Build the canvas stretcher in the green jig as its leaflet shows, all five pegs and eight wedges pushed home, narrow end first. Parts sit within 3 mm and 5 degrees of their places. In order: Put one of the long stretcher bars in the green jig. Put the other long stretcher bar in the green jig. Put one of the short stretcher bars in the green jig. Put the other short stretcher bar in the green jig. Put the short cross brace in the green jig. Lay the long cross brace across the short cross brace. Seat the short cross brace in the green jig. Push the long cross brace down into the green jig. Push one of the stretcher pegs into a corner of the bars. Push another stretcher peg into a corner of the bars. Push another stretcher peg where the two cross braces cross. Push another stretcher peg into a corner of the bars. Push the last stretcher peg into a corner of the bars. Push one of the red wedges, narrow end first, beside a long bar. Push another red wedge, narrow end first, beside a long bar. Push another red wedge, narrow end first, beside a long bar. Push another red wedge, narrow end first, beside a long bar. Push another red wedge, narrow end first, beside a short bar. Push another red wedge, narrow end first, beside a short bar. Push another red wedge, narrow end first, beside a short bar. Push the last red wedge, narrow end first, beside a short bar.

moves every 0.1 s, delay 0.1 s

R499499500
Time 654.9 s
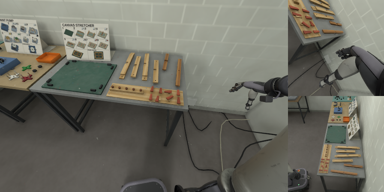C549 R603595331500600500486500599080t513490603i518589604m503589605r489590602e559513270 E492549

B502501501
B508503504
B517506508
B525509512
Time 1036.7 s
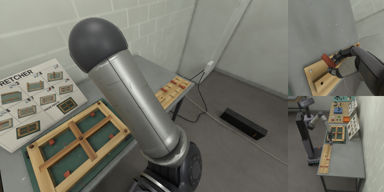C548 R481629350515596478531516594016t513524604i520552605m505553605r491536547e478522294 E444548

R421500456499478493500e475505467
R422500455500477493500
R422501454501477494500e478509470
R423501452502476494500e483509480
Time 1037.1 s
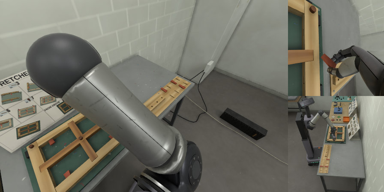C548 R460629338526595482512515598016t512524604i520552605m505553605r491536547e472523286 E444548

R423501452503476495500e488510492
R424500452504475495500e490512502
R424500452505475496500e487516505
R424499451506475498500e484520507
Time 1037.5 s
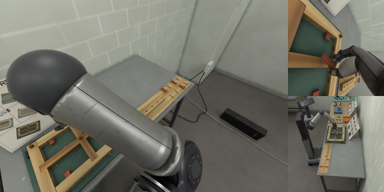C548 R433630322537593496483512598016t512524604i520552605m505553605r491536547e466528282 E444548

R424499450506475499500e481525505
R425499449506475500500e479530505
R428499450506475501500e478535505
R433500453506477503500e479535502
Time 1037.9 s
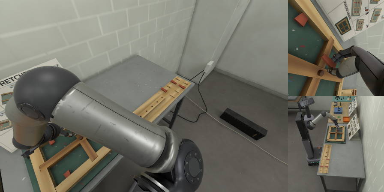C548 R412630309538592510460506591016t512524604i520552605m505553605r491536547e461534283 E444548

R441502458505479503500e481536501
R455510468504484503500e483535500
R470519478502489502500e486534502
R484524488e489529502
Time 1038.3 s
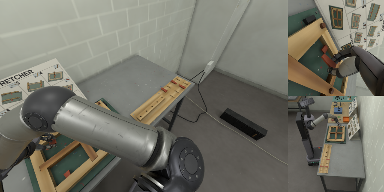C548 R394631297532592523441501581016t512524604i520552605m505553605r491536547e455545284 E444548

R493524494
R498517497500498501500
hold
hold
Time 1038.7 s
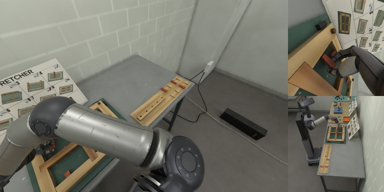C548 R391638295531592524438500578016t512524604i520552605m505553605r491536547e452553284 E444548

hold
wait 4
R501499500
Rt501507499i499496499m500495498
hold
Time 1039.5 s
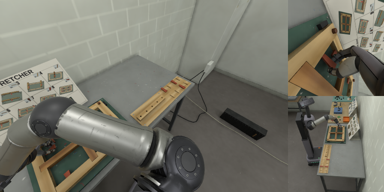C548 R391639295530592524437500578016t512523604i520552605m505553605r491536547e452553284 E444548

hold
hold
R498500499501502501500
R496500499502504501500e497510500
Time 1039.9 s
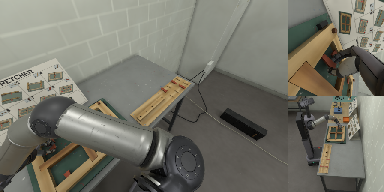C548 R391639295530592524437500578016t512523605i520551605m505553605r491536547e452553284 E444548

R495500497502504501500e497512501
R495499497e497511502
R496498497
R498497496
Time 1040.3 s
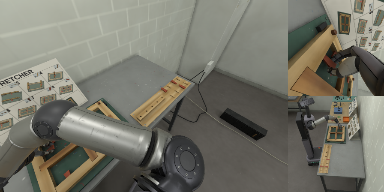C548 R389639294530592525441498580016t512523605i520551605m505553605r491536547e451557284 E444548

R499497497
R499496498
R500497499497500503500
R501498500495500507500
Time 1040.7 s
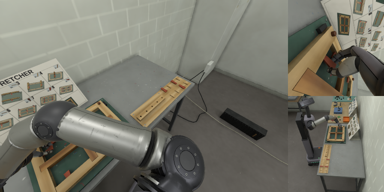C548 R388638294530592525441498580016t512523605i520551605m505553605r491536547e451557284 E444548

R502500501492500510500
R503502500491500511500
R503502501491500512500
R502503500491500512500
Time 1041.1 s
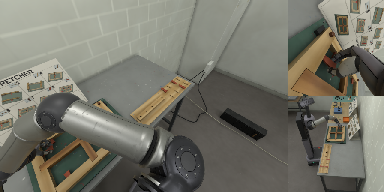C548 R389639294519597516441498581016t512523605i520551605m505553605r491536547e453553289 E444548

R501503500491500511500
R500504499491500510500e507496514
R499505497492500510500e506499513
R498505496493500510500
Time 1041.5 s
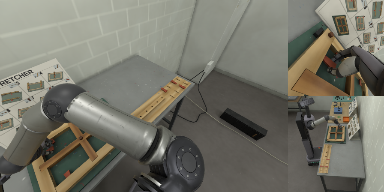C548 R388640294509599508441499581016t512523605i520551605m505553605r491536547e455551292 E444548

R499503496495500507500
Rt500509498i499497499
R500500499
hold
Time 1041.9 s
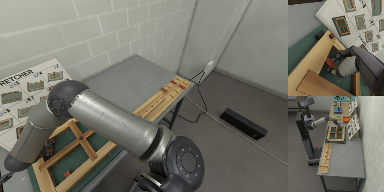C548 R388641292501600502441499581016t512523605i519551605m505553605r491536547e456550294 E444548

hold
R499500498499499501500
R497500496498497502500
R495500495497493502500
R493500496498489502500
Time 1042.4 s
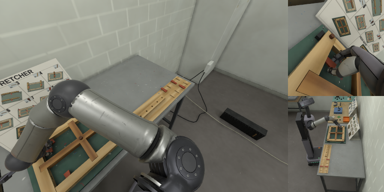C548 R387641292500600501440499580016t512523605i519551605m505553605r491536547e457550295 E444548

R492500496499487501500
R492500496499488501500
R494499497500491501500
hold
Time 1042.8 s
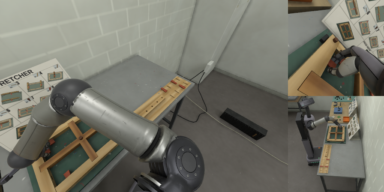C548 R385641291499600499431500572016t512523605i519552605m505553605r491536547e457551296 E444548

hold
hold
R500499499500500500500
hold
hold
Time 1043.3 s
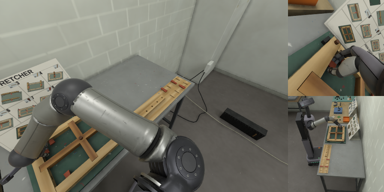C548 R384641291498600499428499569016t512523605i519551605m505553605r491536547e457551296 E444548

Rt500506498i500498499m500497499
Rt500502500i500499500m500499500
Rt500499500i500501500m500501500
Rt500498500i500502500m500502500
Rt500497500i500504500m500503500
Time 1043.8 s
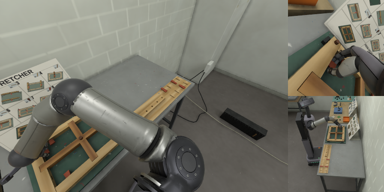C548 R384641291498600499428499569019t512521605i519553605m506554605r491536547e457551296 E444548

Rt500496500i500505500m500504500
Rt501496500i500507500m500506500r500499504
Rr501498505
Ri501504500r501498506
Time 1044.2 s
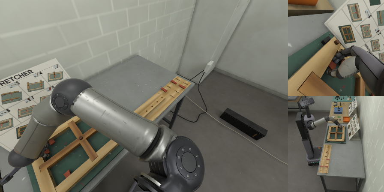C548 R384641291498600499428499569029t512517605i519559605m506560605r491535550e457551296 E444548

Rr500499505
hold
R501494499
R501488500r500500501
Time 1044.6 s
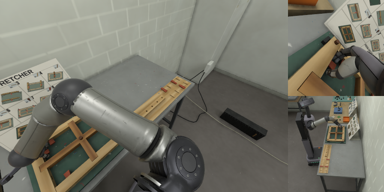C548 R384641291498600499428499569031t513517605i520561605m506561605r491534555e457551296 E444548

R502479500t500501500
R502472500
R501470500
R501472500e509487505
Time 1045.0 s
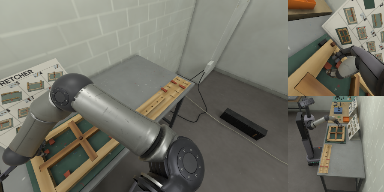C548 R384634291498600499428499569031t513518605i520561605m506561605r491533555e460546297 E444548

R501481499e506492504
hold
hold
hold
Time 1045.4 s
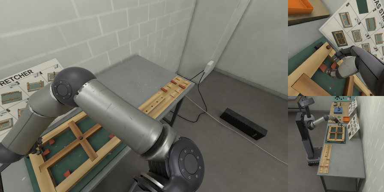C548 R384629291498600499428499569030t513518605i520561605m506561605r491533555e461544298 E444548

hold
R505499503500502500500
R511499507500504500500
R524499517500508500500
R538499526500513500500
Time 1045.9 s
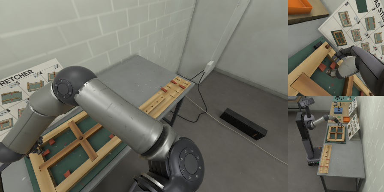C548 R385629292498600499429499570030t513518605i520561605m506561605r491533555e462543298 E444548

R553499536500517500500e527480521
R563499543500521499500e534479525
R569499548500523499500e538480526
R571499549500524499500e541482526
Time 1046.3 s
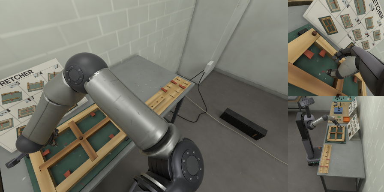C548 R402629304498600500444499583030t513518605i520561605m506561605r491533555e472536306 E444548

R572499550500524499500e543484525
R572499550500524499500e545487524
R572500550500524499500e547490523
R572500549500524499500e549492522
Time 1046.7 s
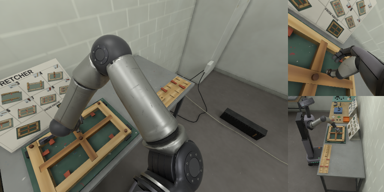C548 R422629318498600500464500593030t513518605i520561605m506561605r491533555e482532312 E444548

R573500549500523499500e551494520
R573499549500523499500e553496518
R573499549500523499500e554498514
R572500548500523499500e554500511
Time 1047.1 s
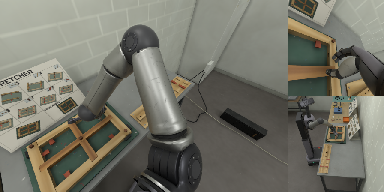C548 R447629337499600500492500600030t513518605i520561605m506561605r491533555e503530320 E444548

R572500547501523499500e553502508
R572500547501522499500
R573500547500522499500
R574500547500522499500e536497494
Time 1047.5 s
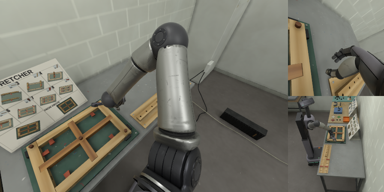C548 R470629352499600500517500599030t513518605i520561605m506561605r491533555e520530322 E444548

R574500547500522499500e514487488
R574499547500522499500e491481484
R574498547501521499500e474481485
R575497546501521499500e466488491
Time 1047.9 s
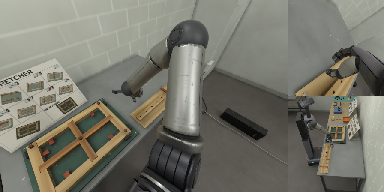C548 R493630367499600499540501592030t513518605i520561605m506561605r491533555e521526318 E444548

R575496546501521499500e476499500
R575496546501520499500e488508508
R572496544501519499500e506515513
R568498539501517499500e520519516
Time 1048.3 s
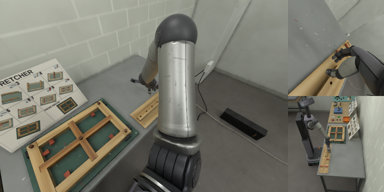C548 R514629380500600499557501582030t513518605i520561605m506561605r491533555e516525318 E444548

R555501531501514500500e524519515
R541505522501510500500e520518513
R525511513501506500500e511517512
R513515506e504515510
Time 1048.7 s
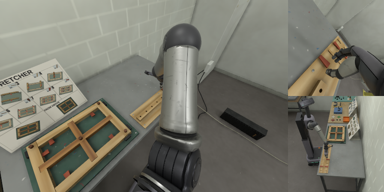C548 R534630392499600500571501571030t513518605i520561605m506561605r491533555e523532323 E444548

R506512502
hold
hold
hold
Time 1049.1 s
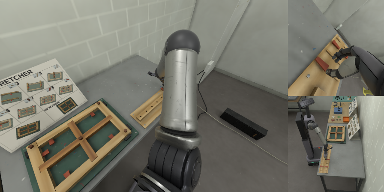C548 R537634393500600500572500569030t513518605i520561605m506561605r491533555e523535324 E444548

hold
hold
R499500499
R498500499
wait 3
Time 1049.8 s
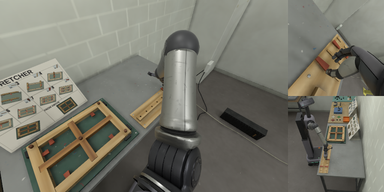C548 R536634393500600500572500569030t513518605i520561605m506561605r491533555e523535325 E444548

R500508499
R500517499500501499500
R500522499
R500522499
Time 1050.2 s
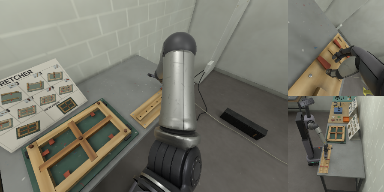C548 R536637393500600500572500569030t513518605i520561605m506561605r491533555e522536326 E444548

R500515499
R500508499
hold
hold
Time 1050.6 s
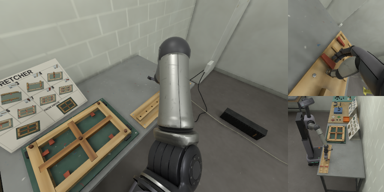C548 R537642393501600500573500569030t513518605i520561605m506561605r491533555e520540328 E444548

hold
Rt500505500i500496500m500496500
Rt500506500i500495500
Rt500506500i500495500m500495500
Rt500505500i500495500m500495500
